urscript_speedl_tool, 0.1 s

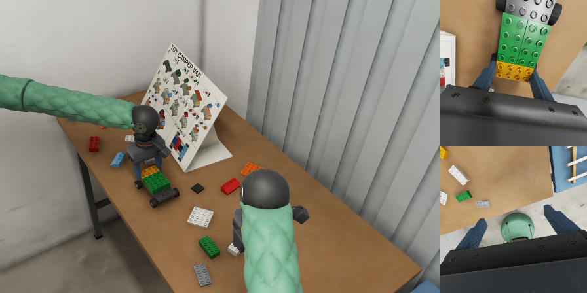R 105 737 498, 0 100 0, 46 0 -89, 110. L -182 943 966, 0 100 -1, -80 0 -60, 62. Base. Camera 993, 3 65 76, 100 -5 0

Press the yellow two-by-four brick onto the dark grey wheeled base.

speedl(in_tool([0.000, 0.000, 0.000, 0.00, 0.00, 0.00]), a=5) # right
rq_move(0) # right
speedl(in_tool([0.004, -0.001, -0.020, 0.00, 0.00, 0.00]), a=5) # left
rq_move(133) # left
set_base([0.000, 0.000, 0.00])
